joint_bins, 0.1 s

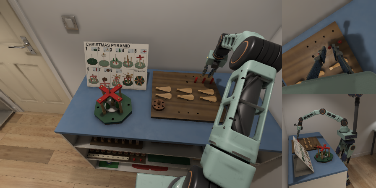R joints 25 58 12 56 -12 48 2, 733 -237 105, 30 -8 -95, -26 -96 0, 26. Torso joints 405. Base. Head 5 48. Camera -2 142 680, 67 6 -74, 9 -100 0

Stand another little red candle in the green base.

128 129 128 128 128 127 128 48 128 128 128 128 128 128
